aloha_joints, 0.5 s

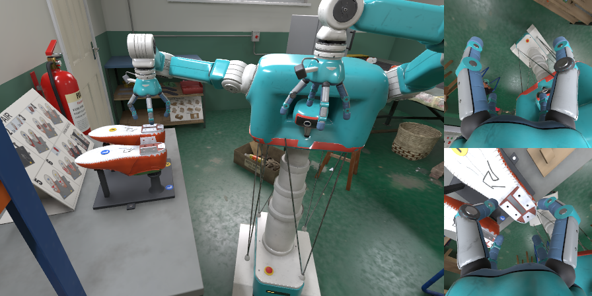R joints -44 84 67 120 -78 111 81, 216 -541 223, -2 -1 -100, -43 90 -1, 84, tips 0 -49 123, 49 0 123, 0 48 123, -48 0 123. L joints 121 23 -70 82 -62 97 -2, 350 -56 326, 0 0 -100, 0 -100 0, 126, tips 0 73 123, 73 0 123, 0 -73 123, -73 0 123. Torso joints 414. Base. Camera 911 -198 535, -85 -12 -51, -16 99 2
[2.105, 0.400, -1.223, 1.433, -1.075, 1.690, -0.031, 1.00, 0.000, 0.073, 0.123, 0.073, 0.000, 0.123, 0.000, -0.073, 0.123, -0.073, 0.000, 0.123, -0.767, 1.465, 1.172, 2.099, -1.354, 1.940, 1.418, 0.66, 0.000, -0.049, 0.123, 0.049, 0.000, 0.123, 0.000, 0.048, 0.123, -0.048, 0.000, 0.123, 0.414, 0.000, 0.000, 0.000]

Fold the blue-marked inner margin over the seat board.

[2.104, 0.401, -1.223, 1.433, -1.075, 1.690, -0.031, 1.00, 0.000, 0.073, 0.123, 0.073, 0.000, 0.123, 0.000, -0.073, 0.123, -0.073, 0.000, 0.123, -0.720, 1.862, 0.907, 1.926, -1.246, 1.619, 1.516, 0.66, 0.000, -0.049, 0.123, 0.049, 0.000, 0.123, 0.000, 0.049, 0.123, -0.048, 0.000, 0.123, 0.414, 0.000, 0.000, 0.000]
